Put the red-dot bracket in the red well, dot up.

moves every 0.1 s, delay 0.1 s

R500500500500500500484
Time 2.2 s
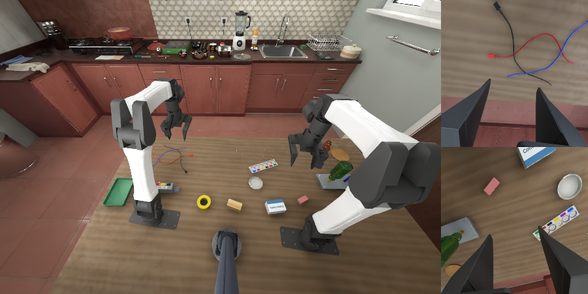C549 R581624334499600498401499513075 L445632380501600498401501513075

R498502505501502500500
R494505514501504499482
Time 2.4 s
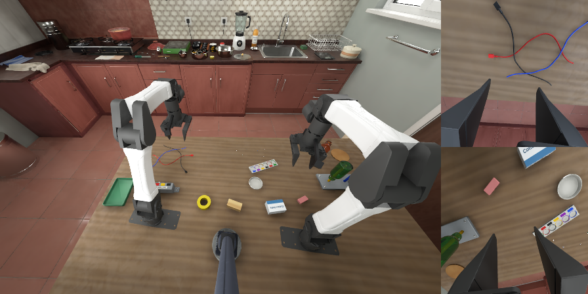C549 R581624335499600499401499514059 L445632380501600498401501513075

R491509526502507498500
R488514537504510498485
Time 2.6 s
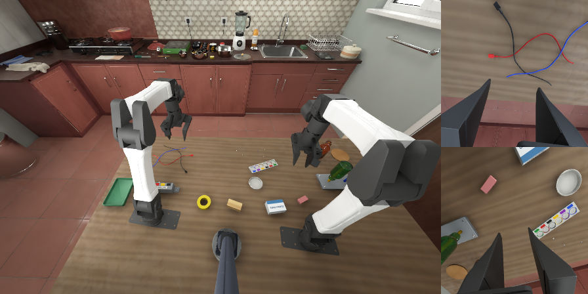C549 R579626339500600500402500518044 L445632380501600498401501513075

R487518544505513498500
R486521548505514498484
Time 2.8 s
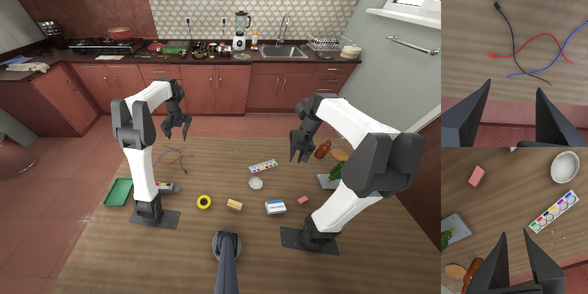C549 R577629347502600503404501527029 L445632380501600498401501513075

R485522550506515497500
R485522550506515497500
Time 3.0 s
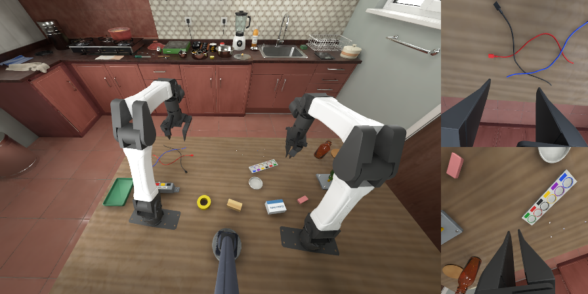C549 R574633357504600507407501536013 L445632380501600498401501513075

R485523550505515497500
R485524549505515497500
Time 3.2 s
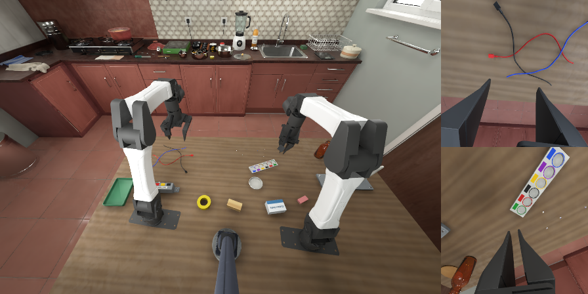C549 R571638367506599510411501546013 L445632380501600498401501513075

R486524546505515497500
R487523542505514497500
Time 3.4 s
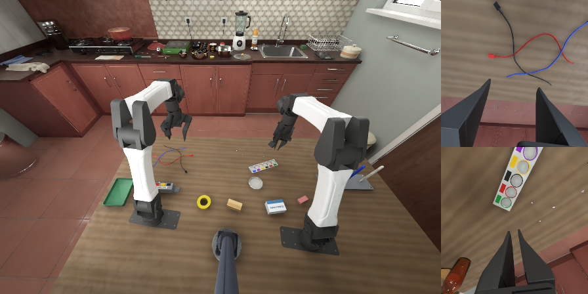C549 R568642376509599513416501555013 L445632380501600498401501513075

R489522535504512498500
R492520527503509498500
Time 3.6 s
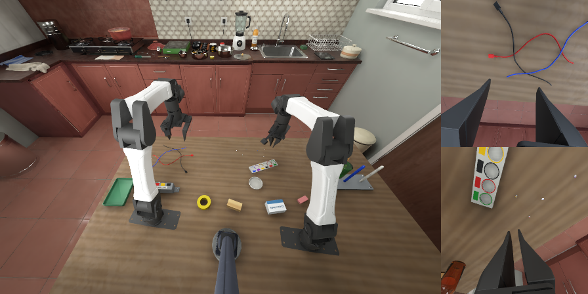C549 R566646383512598515421500562013 L445632380501600498401501513075

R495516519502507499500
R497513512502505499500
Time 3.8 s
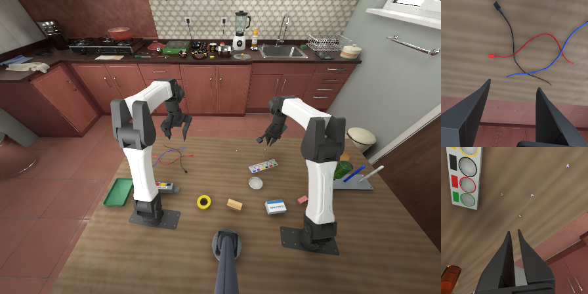C549 R565649387513598516425500566013 L445632380501600498401501513075

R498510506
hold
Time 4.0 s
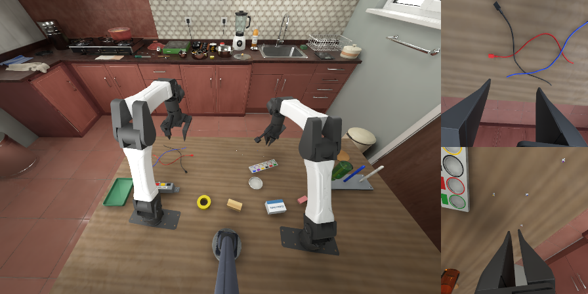C549 R564651388514598517426499567013 L445632380501600498401501513075

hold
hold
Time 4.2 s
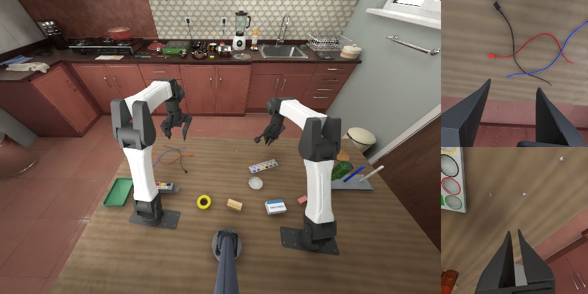C549 R564651389514598517426499567013 L445632380501600498401501513075

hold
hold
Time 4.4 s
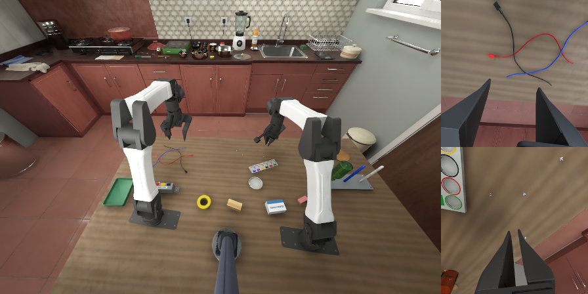C549 R564651389514598517426499567013 L445632380501600498401501513075

R502503503501505496500
R505501507503509492500
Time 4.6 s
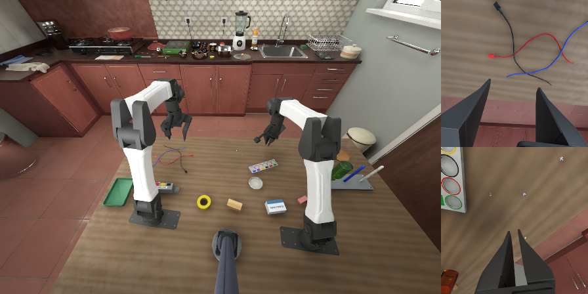C549 R565651389516597517427499569013 L445632380501600498401501513075

R508499512505513490500
R511497515507515488500
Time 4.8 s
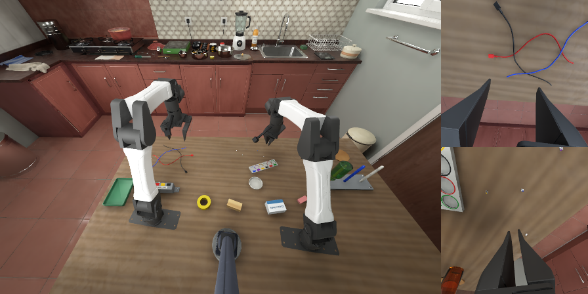C549 R566651391523595519433502575013 L445632380501600498401501513075

R513497517508516487500
R512498518507515487500
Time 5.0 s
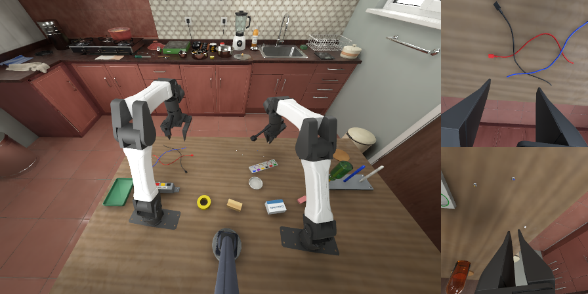C549 R568650394534592521442503582013 L445632380501600498401501513075

R511501517507516488500
R509505514507515488500
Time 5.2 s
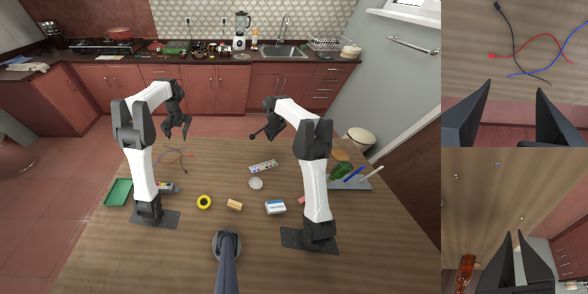C549 R571650398543588522451502587013 L445632380501600498401501513075

R507508509506514488500
R504510505506512489500
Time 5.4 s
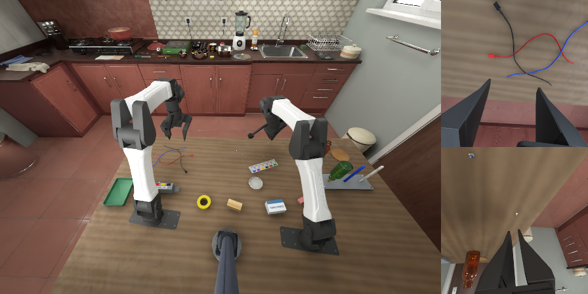C549 R572651400552583521460502592013 L445632380501600498401501513075

R502509502504510492500
R501506500503507495500
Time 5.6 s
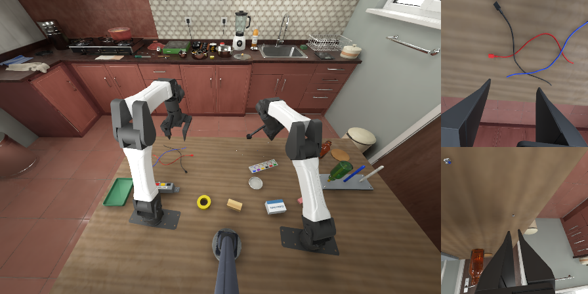C549 R573653401558579520467500595013 L445632380501600498401501513075

R501504500
R501503499500501498500
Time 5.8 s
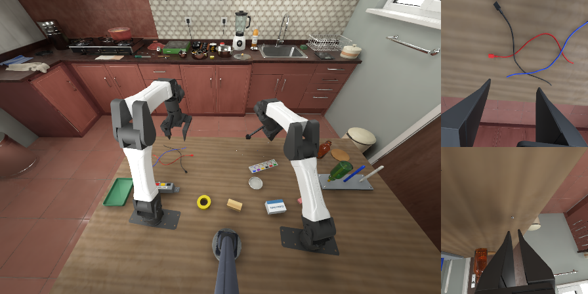C549 R573653401560577520470499595013 L445632380501600498401501513075

hold
hold
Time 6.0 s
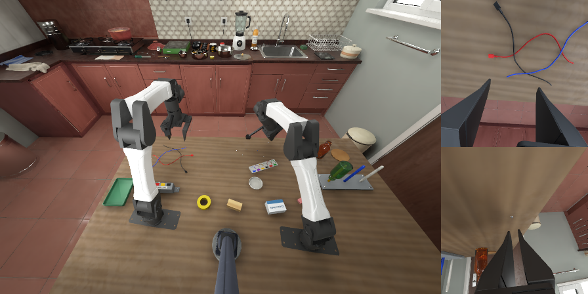C549 R573653401561577519470499595013 L445632380501600498401501513075

R496507498499502500500
R493511498498503500500
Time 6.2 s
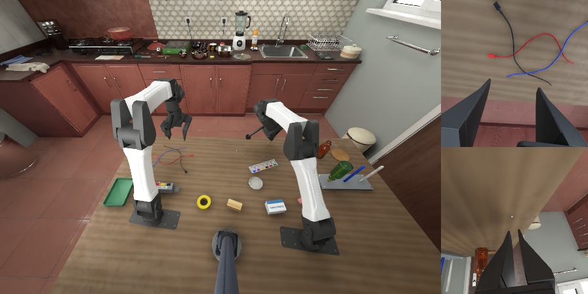C549 R572653400561577519471499596013 L445632380501600498401501513075

R493513499
R495512499499502500500
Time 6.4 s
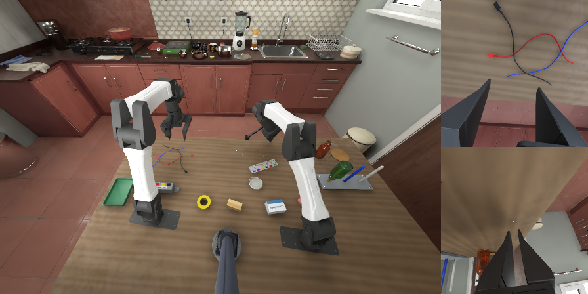C549 R571656400561577517473501596013 L445632380501600498401501513075

R498510499
R499509500
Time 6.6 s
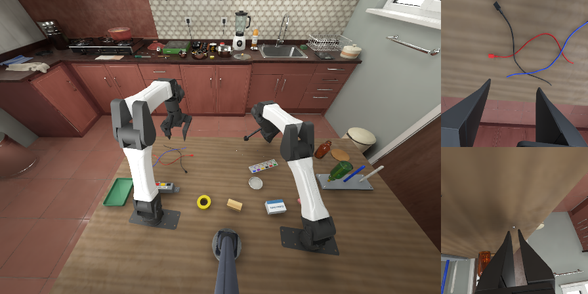C549 R571657400561577516474501597013 L445632380501600498401501513075

R498508500
R499508499
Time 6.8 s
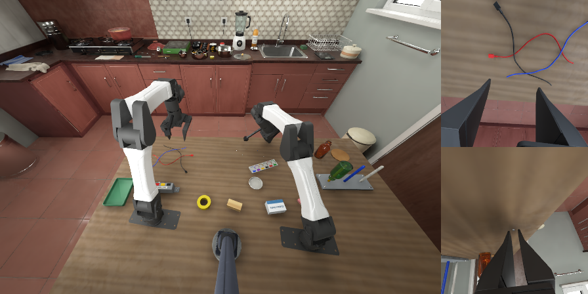C549 R571658401561577517474500597013 L445632380501600498401501513075

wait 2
R499509499499500500487
hold
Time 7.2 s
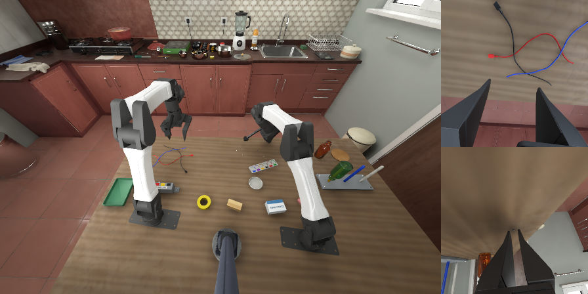C549 R571658401561577517474500597011 L445632380501600498401501513075

R499508495
hold
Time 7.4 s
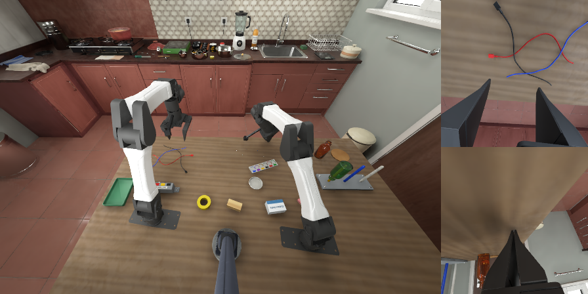C549 R570658402561577518474498597002 L445632380501600498401501513075

R500507495
R500499496498500500500
R500490497499500501500
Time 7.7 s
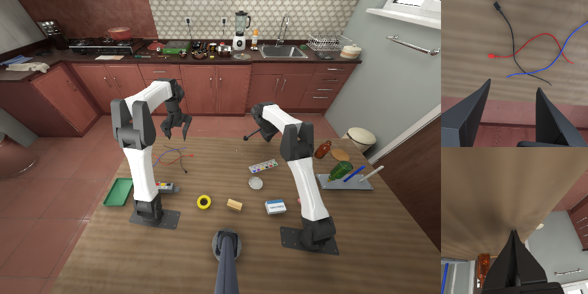C549 R571657401561577517474499597002 L445632380501600498401501513075

R498485497499500508500
R497484495497500515500
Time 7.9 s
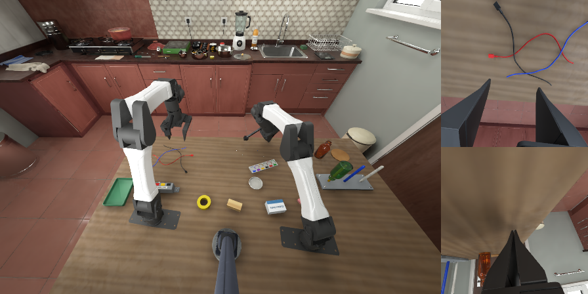C549 R571656400559580516474500597002 L445632380501600498401501513075

R499483491496501519500
R500484486496501521500
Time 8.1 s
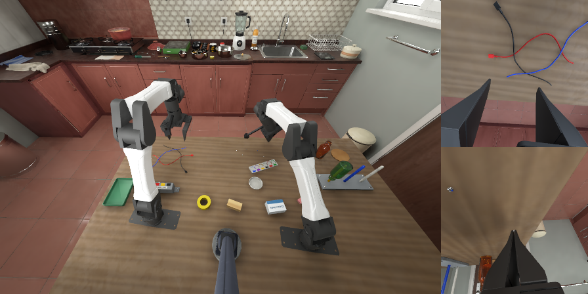C549 R570654399548587513475500597002 L445632380501600498401501513075

R500487483496501521500
R500491480495501521500
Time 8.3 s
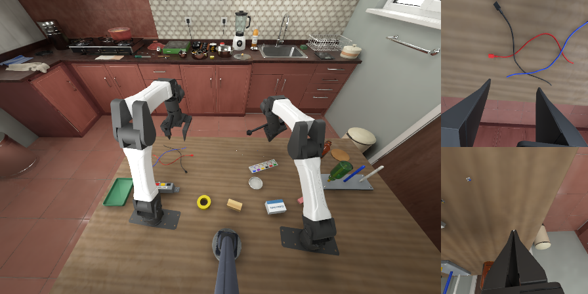C549 R571651395535593510476499597002 L445632380501600498401501513075

R499495481495501521500
R499497481495501521500
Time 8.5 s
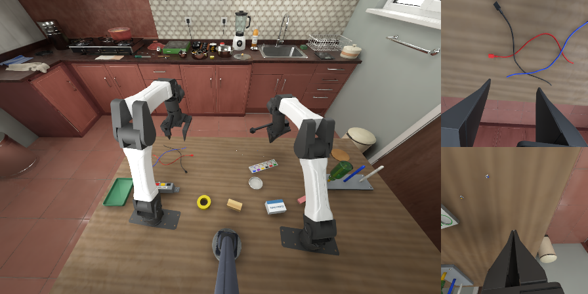C549 R570651391522597506477500597002 L445632380501600498401501513075

R499498481496501521500
R498499480496501522500
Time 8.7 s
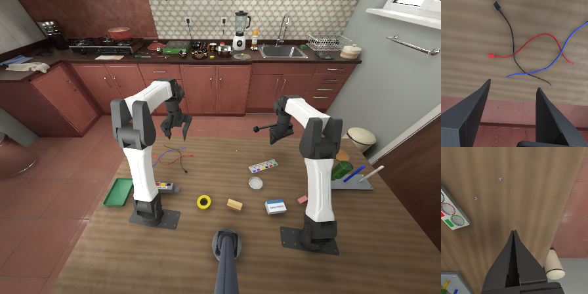C549 R570651388508600502477500597002 L445632380501600498401501513075

R498499480496501522500
R498499482496501521500
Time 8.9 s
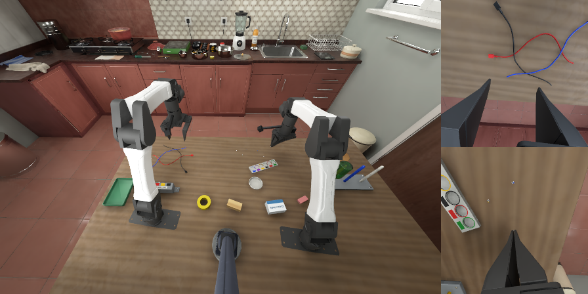C549 R570651383493600498478500598002 L445632380501600498401501513075

R498499482496501521500
R499501483496501520500
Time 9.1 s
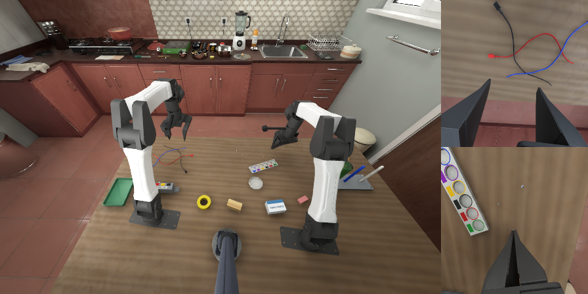C549 R570652380479598495479501598002 L445632380501600498401501513075

R499502486496501518500
R499502490497500516500
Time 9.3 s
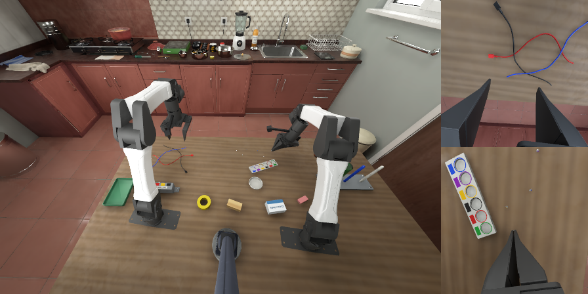C549 R570652376467594491479502598002 L445632380501600498401501513075

R499504495498500512500
R499507496498500508500
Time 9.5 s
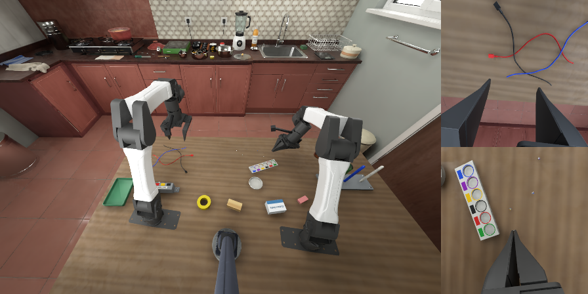C549 R569652376459591491479500598002 L445632380501600498401501513075

R499506497498500504500
R500504498
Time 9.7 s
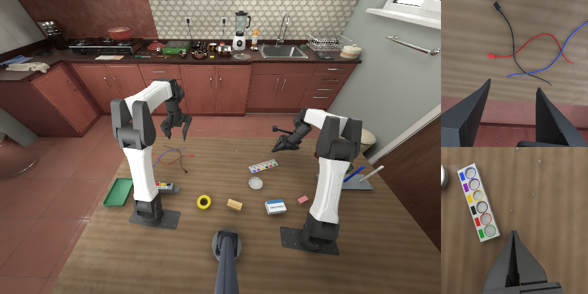C549 R569653375456589490479500598002 L445632380501600498401501513075

hold
R500502499499501501500
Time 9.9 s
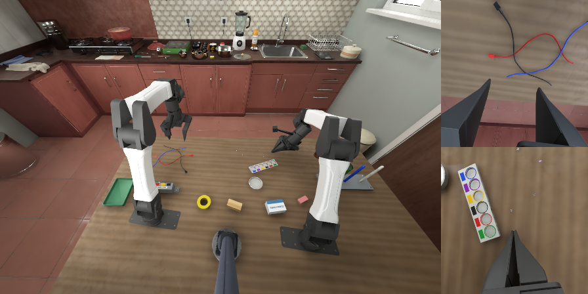C549 R569653375456589490479500598002 L445632380501600498401501513075

hold
hold
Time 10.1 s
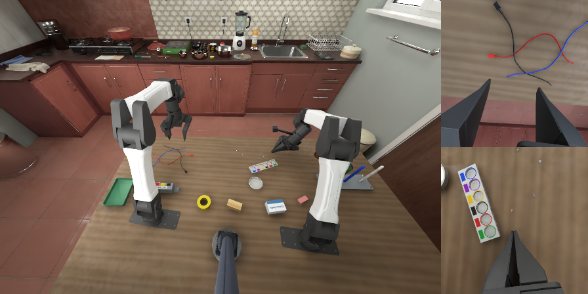C549 R569653375455589490480500598002 L445632380501600498401501513075

R502506501501500501500
R504510502503500502500
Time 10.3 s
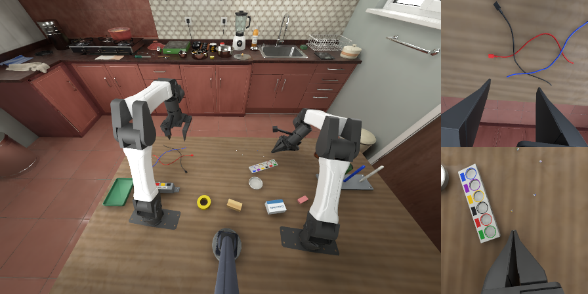C549 R569654376455589491479500598002 L445632380501600498401501513075

R504513502503500502500
R502514501
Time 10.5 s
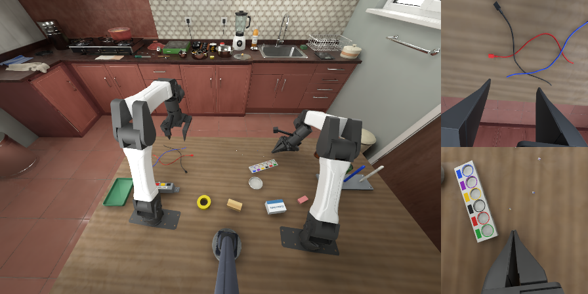C549 R570656376454589493479497598002 L445632380501600498401501513075

R501513501501500501500
R501511500
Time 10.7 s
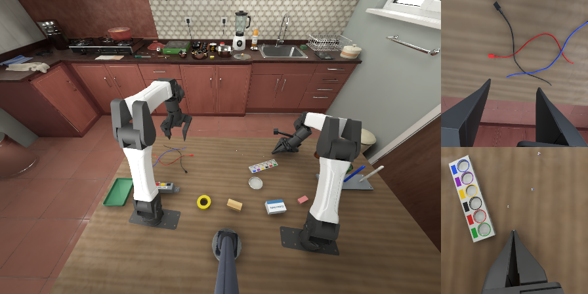C549 R570658376454589494479496598002 L445632380501600498401501513075

R501509500
R500507500
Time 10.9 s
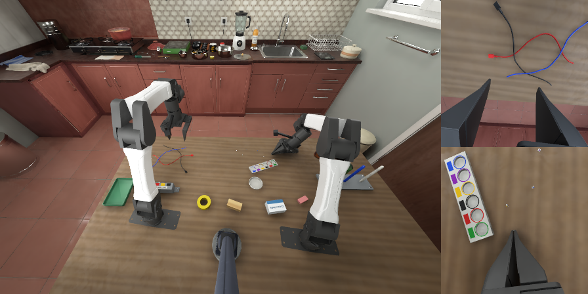C549 R571659376454589495480495598002 L445632380501600498401501513075

hold
R501507499
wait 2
R501504500500500500500
R502500501501500500510
R502500501501500500507
